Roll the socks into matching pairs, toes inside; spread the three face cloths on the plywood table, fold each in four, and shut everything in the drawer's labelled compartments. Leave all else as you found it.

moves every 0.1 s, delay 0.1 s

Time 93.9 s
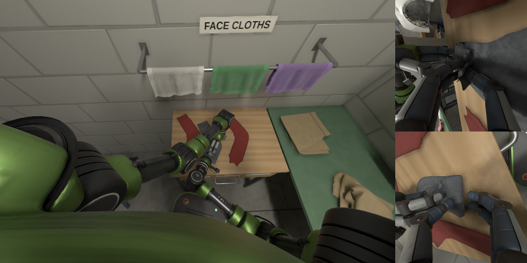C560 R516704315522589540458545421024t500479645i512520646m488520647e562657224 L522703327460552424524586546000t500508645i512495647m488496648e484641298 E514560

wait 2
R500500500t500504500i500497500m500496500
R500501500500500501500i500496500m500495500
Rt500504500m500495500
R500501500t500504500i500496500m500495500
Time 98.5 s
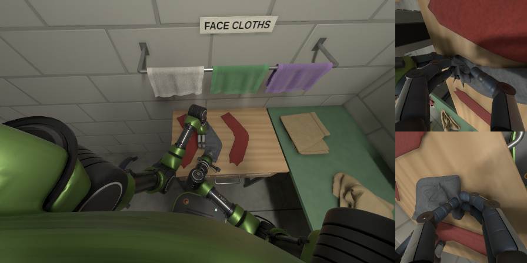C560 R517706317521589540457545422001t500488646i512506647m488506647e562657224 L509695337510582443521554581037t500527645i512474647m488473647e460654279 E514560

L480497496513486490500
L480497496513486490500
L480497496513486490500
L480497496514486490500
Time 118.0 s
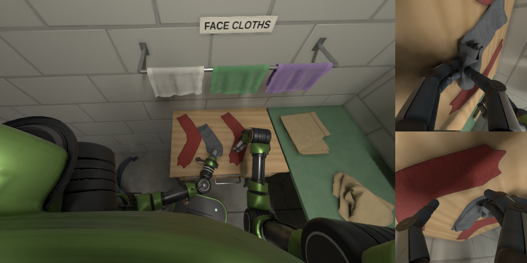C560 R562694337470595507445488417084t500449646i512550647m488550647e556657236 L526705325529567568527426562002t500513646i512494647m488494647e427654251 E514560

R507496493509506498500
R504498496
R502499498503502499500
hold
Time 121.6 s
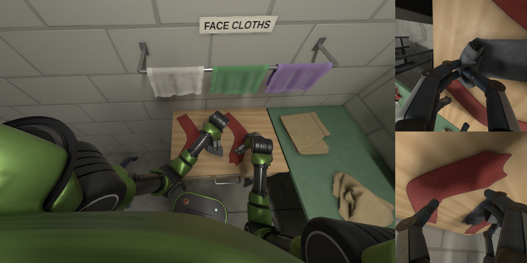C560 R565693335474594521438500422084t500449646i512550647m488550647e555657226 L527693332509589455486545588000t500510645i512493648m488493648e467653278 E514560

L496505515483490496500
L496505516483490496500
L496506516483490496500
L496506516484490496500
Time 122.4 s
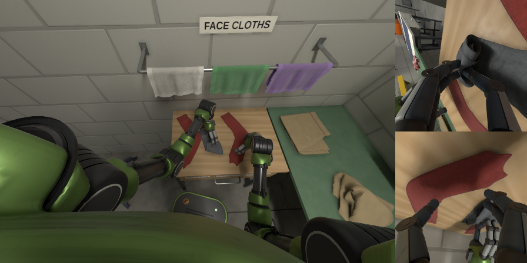C560 R565693335474594521438500422084t500449646i512550647m488550647e555657226 L525697342529565430475576560000t500509644i512492648m488493648e470647294 E514560

L496511512492493496500
L497508509494495497500
hold
hold
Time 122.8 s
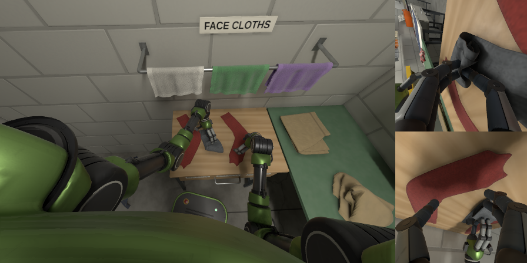C560 R565693335474594521438500422084t500449646i512550647m488550647e555657226 L525700346537556426475583550000t500509644i512492648m488493648e470644301 E514560

L500500500500499500500
hold
hold
hold
hold
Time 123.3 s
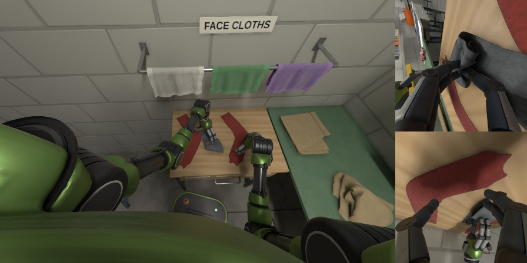C560 R565693335474594521438500422084t500449646i512550647m488550647e555657226 L525701346538556426474583549000t500509644i512492648m488493648e470643302 E514560

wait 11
L500500498
L500500497500501500500
L501501494
L501501493500502500500
L501502492500502500500
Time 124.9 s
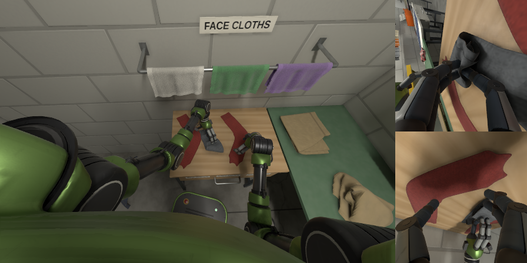C560 R565693335474594521438500422084t500449646i512550647m488550647e555657226 L525701346538556426475583550000t500509644i512492648m488493648e470643301 E514560

L501502492500502500500
L502502492500502500500
L502502492500503500500
L502502493499503499500
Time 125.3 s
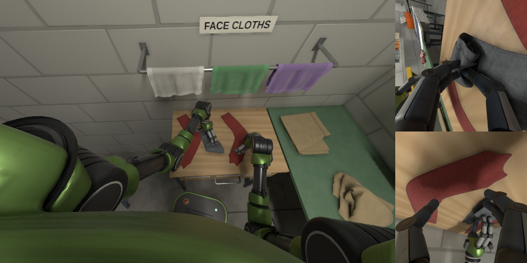C560 R565693335474594521438500422084t500449646i512550647m488550647e555657226 L525702343536556425476583550000t500509644i512492648m488493648e470644300 E514560

L501502493
L501502494499502499500
hold
hold
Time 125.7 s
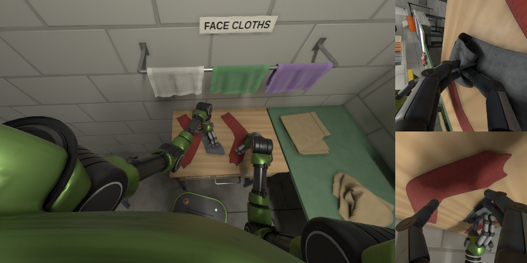C560 R565693335474594521438500422084t500449646i512550647m488550647e555657226 L526702341534555423478584550000t500509644i512492648m488493648e471644299 E514560

L500500498
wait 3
L500499498t500475486m500523487
L500498498t500484491i500516491m500514491
L500497497t500501499i500498497m500497497
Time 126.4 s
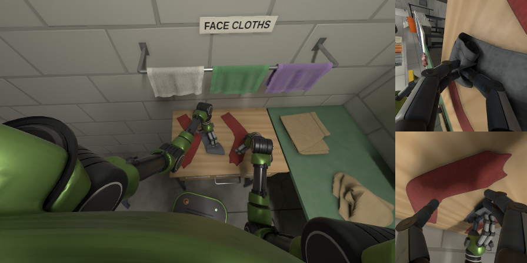C560 R565693335474594521438500422084t500449646i512550647m488550647e555657226 L526702341534555423478584550000t500509644i512492648m488493648e471644299 E514560

L500497498t500514502i500487499m500486499
L500496498t500516502i500485499m500484500
L500495499t500516502i500485499m500484500
L499494500t500512501i500493500m500493500
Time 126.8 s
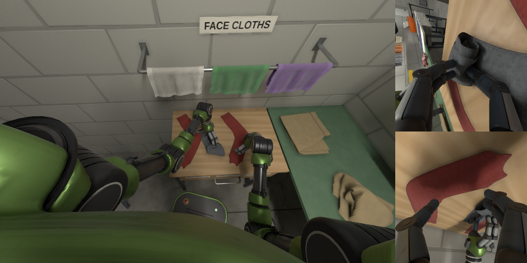C560 R565693335474594521438500422084t500449646i512550647m488550647e555657226 L526701340534555423478584550023t500521645i512481647m488480647e471645299 E514560

L498494502501500501500i500498500m500498500
L497493505t500505500m500501500
L496492507t500502500i500501500
L496491509t500498500i500501500m500501500
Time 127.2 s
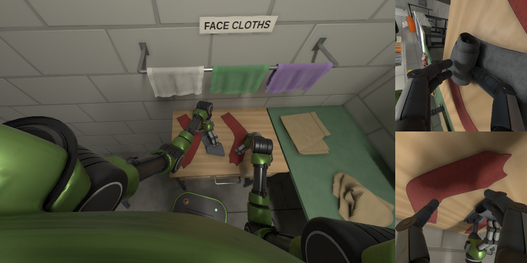C560 R565693335474594521438500422084t500449646i512550647m488550647e555657226 L526700342533555424478583551036t500530646i512476646m488476646e471645299 E514560

L495491509501500500500t500495500
L496493507t500495500
hold
hold
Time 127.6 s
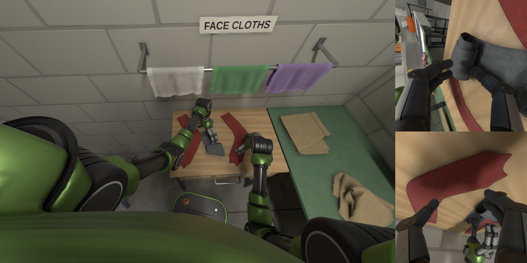C560 R565693335474594521438500422084t500449646i512550647m488550647e555657226 L525697344533556424478583551032t500526646i512477646m488477646e471644301 E514560

Lt500499500
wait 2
L502497496501502501500t500505500i500495500m500495500
L503494493502503501500
L505490489503505501500
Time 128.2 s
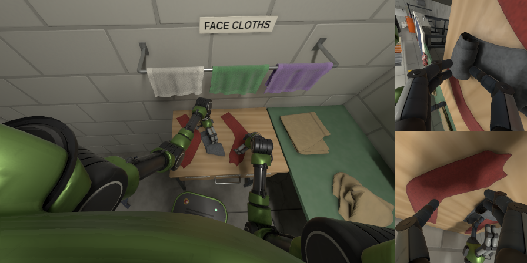C560 R565693335474594521438500422084t500449646i512550647m488550647e555657226 L525697344532557424478582552034t500526646i512475646m488475646e471644301 E514560

L505488487504506502500
L505489486509507503500
L504491485514507504500
L502493486518507505500
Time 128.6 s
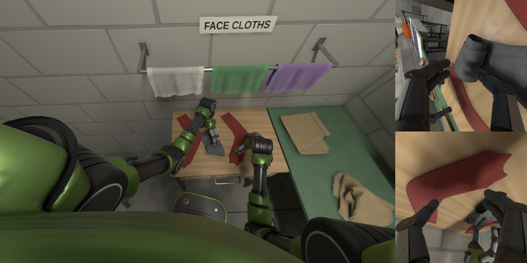C560 R565693335474594521438500422084t500449646i512550647m488550647e555657226 L526693340525563426479578559040t500529646i512472646m488472646e472645297 E514560

L502494487520507505500
L501495487521507506500
L501496487521507506500
L501496488521507506500
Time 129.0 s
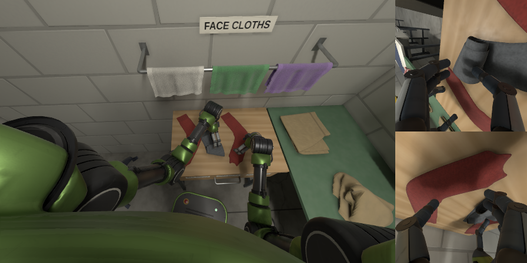C560 R565693335473594521438500422084t500449646i512550647m488550647e555657226 L527692337516579441481561577040t500529646i512472646m488472646e470649288 E514560

L501496488521507505500
L501497488521507505500
L501498488522506504500
L501499488522506504500
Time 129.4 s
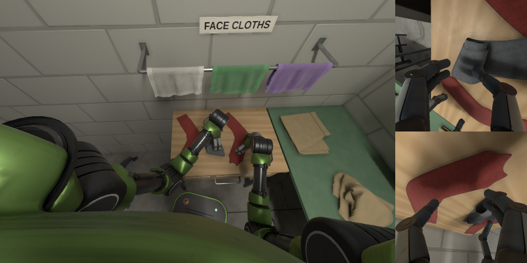C560 R565693335473594521438500422084t500449646i512550647m488550647e555657226 L527691333507592462485539591040t500529646i512472646m488472646e468653279 E514560

L500499488522505503500
L501500489522506503500
L501500489522506502500
L501501489523506502500
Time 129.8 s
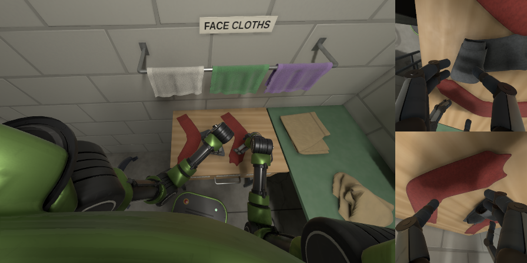C560 R565693335473594521438500422084t500449646i512550647m488550647e555657226 L527692331502599487490514599040t500529646i512472646m488472646e463655270 E514560

L500501489523505502500
L500501490523505502500
L500502491522505502500
L499504490522505501500
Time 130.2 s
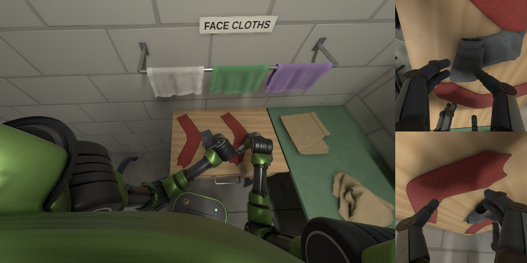C560 R565693335473594521438500422084t500449646i512550647m488550647e555657226 L527692328500599513496487599040t500529646i512472646m488472646e456657262 E514560

L499505490523504500500
L499507490523504499500
L499509490523504499500
L499510491523504500500
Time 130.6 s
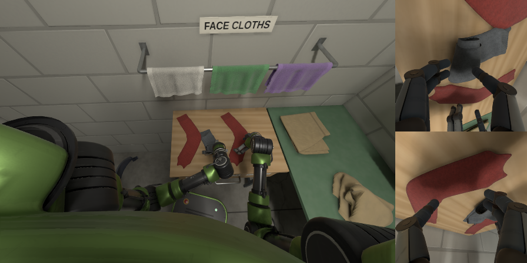C560 R565693335473594521438500422084t500449646i512550647m488550647e555657226 L527694326501592538500462592040t500529646i512472646m488472646e448657258 E514560

L499511492523504500500
L499511493523505500500
L499511495522505500500
L499510497516503500500
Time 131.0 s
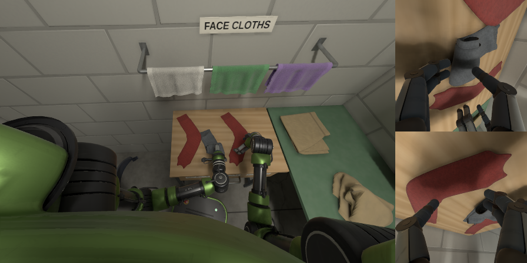C560 R565693335474594521438500422084t500449646i512550647m488550647e555657226 L527697324503579561505439579040t500529646i512472646m488472646e441657256 E514560

L500509500
L500508503503501499500
L500508505
L500506506
